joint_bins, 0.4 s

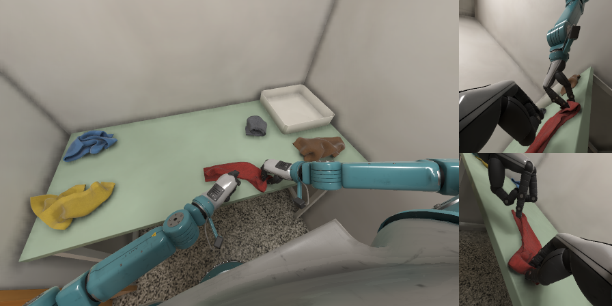R joints 3 75 -41 131 5 -34 58, 362 -264 820, 16 7 -99, 90 40 17, 2, tips 14 35 126, 20 52 126, 4 51 127. L joints 34 19 -78 105 -30 -21 61, 366 -150 868, 35 -61 -71, -35 61 -71, 0, tips 21 -44 80, 18 -45 124, 6 -44 75. Torso joints 308. Base. Head -22 52. Camera 137 -28 1356, 57 -23 -79, -38 -93 0

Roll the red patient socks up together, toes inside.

167 125 114 132 193 93 87 0 128 129 127 128 128 128 128 128 128 128 128 128 128 128 128 128 0 128 128 128 128 128 128 128 128 128 128 128 128 128 128 128
